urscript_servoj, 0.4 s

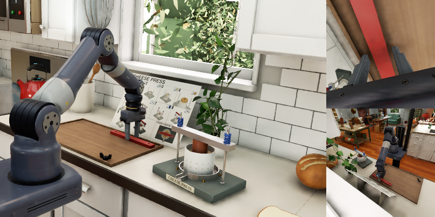R joints -13 58 62 0 59 106, 617 128 28, 1 0 -100, -100 5 -1, 45. Torso joints 588. Base. Camera -503 -894 539, 77 59 -24, 62 -78 7
servoj([-0.2241, 1.0209, 1.0856, 0.0026, 1.0259, 1.8424])
rq_move(150)
set_torso([0.588])
set_base([0.000, 0.000, 0.0000])

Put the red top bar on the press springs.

servoj([-0.2238, 1.0215, 1.0838, 0.0014, 1.0293, 1.8426])
rq_move(255)
set_base([0.000, 0.000, 0.0001])
